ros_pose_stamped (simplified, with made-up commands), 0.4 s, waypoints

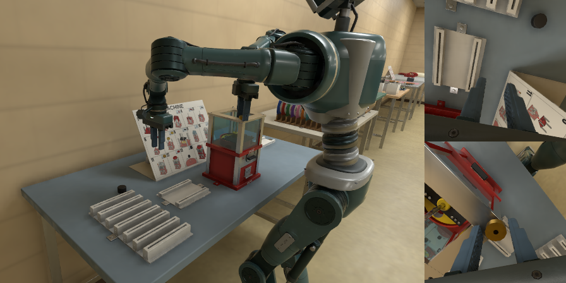R 291 73 1018, 1 0 -100, -87 50 0, 36. L 497 295 901, 0 -2 -100, 100 0 0, 26. Base. Camera -232 909 1255, 58 -74 -33, -77 -63 6
right_pose: {position: {x: 0.2906, y: 0.0726, z: 1.0175}, orientation: {x: -0.499, y: 0.866, z: -0.001, w: 0.003}}
right_gripper: {position: 0.0356}
left_pose: {position: {x: 0.4966, y: 0.2950, z: 0.9012}, orientation: {x: 0.706, y: 0.708, z: -0.006, w: 0.007}}
left_gripper: {position: 0.0264}
base: {forward: 0.0000, left: 0.0000, turn_left: 0.000}

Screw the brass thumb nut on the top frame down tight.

right_pose: {position: {x: 0.2903, y: 0.0725, z: 1.0171}, orientation: {x: -0.497, y: 0.868, z: -0.001, w: 0.003}}
right_gripper: {position: 0.0000}
